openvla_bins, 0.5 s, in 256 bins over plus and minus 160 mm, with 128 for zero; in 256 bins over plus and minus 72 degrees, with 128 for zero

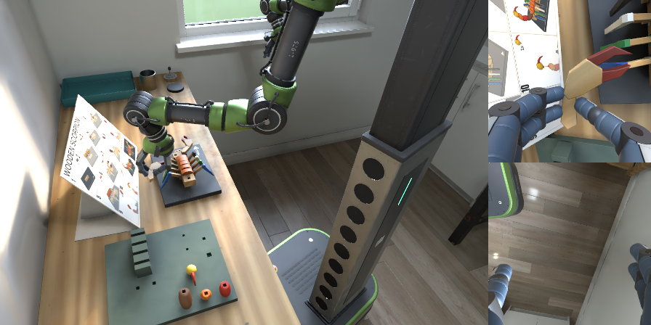R 155 -479 1534, -3 75 66, -63 -52 57, 126, tips 0 -75 146, 12 74 147, -12 74 147. L -296 27 1049, -36 70 62, 93 21 31, 10, tips 0 14 144, 12 -14 146, -12 -14 146. Base. Camera 851, 3 -75 -66

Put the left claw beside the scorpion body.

128 128 128 128 128 128 255 128 128 128 128 128 128 128 128 128 156 70 181 136 100 69 0 128 128 128 128 128 128 128 128 128 128 128 128
